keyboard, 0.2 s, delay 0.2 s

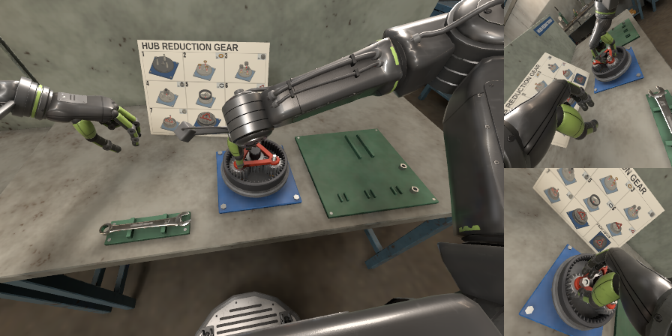R -33 382 351, 1 100 0, -14 0 99, 26, tips 15 26 124, 24 67 125, 6 68 125, -10 40 66, -21 39 59. L -290 319 339, 16 98 8, -86 18 -48, 26, tips 15 -26 124, 23 -67 126, 6 -67 125, -10 -40 66, -21 -39 59. Base. Head -9 50. Camera 489, 0 77 64, 100 0 0

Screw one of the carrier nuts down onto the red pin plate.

R> a1 f1 q18
